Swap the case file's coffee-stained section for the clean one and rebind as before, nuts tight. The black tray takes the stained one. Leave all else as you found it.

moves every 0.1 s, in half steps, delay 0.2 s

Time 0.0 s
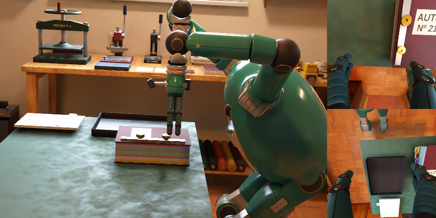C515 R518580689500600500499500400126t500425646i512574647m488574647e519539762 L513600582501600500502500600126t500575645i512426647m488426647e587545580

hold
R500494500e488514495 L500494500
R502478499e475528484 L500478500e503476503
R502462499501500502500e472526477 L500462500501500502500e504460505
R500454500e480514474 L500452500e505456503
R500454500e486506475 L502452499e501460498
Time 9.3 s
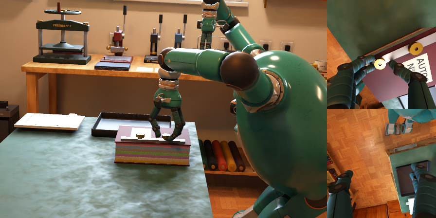C515 R547568732500600500479500402126t500425646i512574647m488574647e578541792 L507614598500600500412500548028t500524646i512478647m488479646e549550536

L498500501500484500500t500477487i500518491m500520491
L500500500500468500500t500471482i500523488m500525487
L499498498500450500500t500475486i500520491m500522490
L499496498500424500500t500476487i500519491m500521490
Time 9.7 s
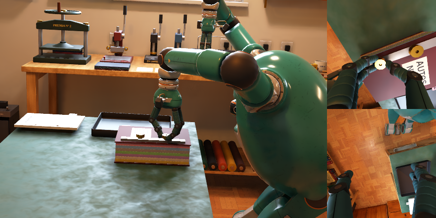C515 R547568732500600500479500402126t500425646i512574647m488574647e578541792 L507614598500600500408500539014t500516644i512485646m488484646e550550536

L499496498501402502500t500480490i500516493m500518492
L499496498501394502500
L499496498500392500500
L499498498500392500500
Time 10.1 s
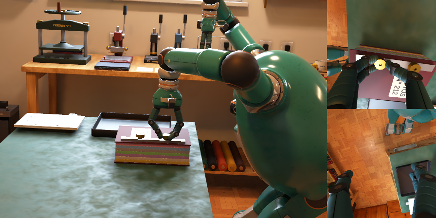C515 R547568732500600500479500402126t500425646i512574647m488574647e578541792 L507614597500600500402500480014t500515644i512485646m488484646e550550536

L500498500501392502500t500478488i500518492m500520491
L500496500501390502500t500475486i500521490m500522489e501502498
L500496500502390501500t500472484i500523489m500525488
L500498500502392501500t500471482i500524488m500526487
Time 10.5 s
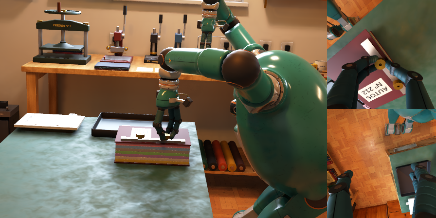C515 R547567732500600500479500402126t500425646i512574647m488574647e578541792 L508614597500600500446500416014t500515644i512485646m488484646e550549536

L500498500500392500500
L500496500500392500500
L500496500501390502500
L499498502501390502500
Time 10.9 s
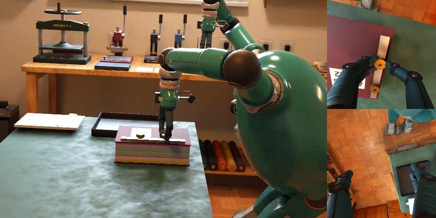C515 R547568732500600500479500402126t500425646i512574647m488574647e578541792 L508614597500600500523500403013t500515644i512485646m488485646e551549536

L498496501502392499500
L498496501502392499500
L498498501501390502500
L498498501501392502500e496506499
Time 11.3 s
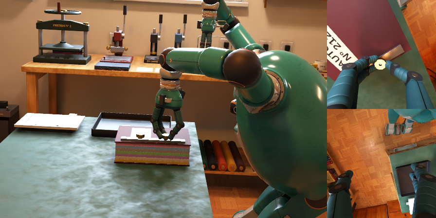C515 R547568732500600500479500402126t500425646i512574647m488574647e578541792 L509614597501600500586500449013t500515644i512485646m488485646e551548536

L498496501500392500500
L498498501500392500500
L498498501500390500500
L498496501501390502500
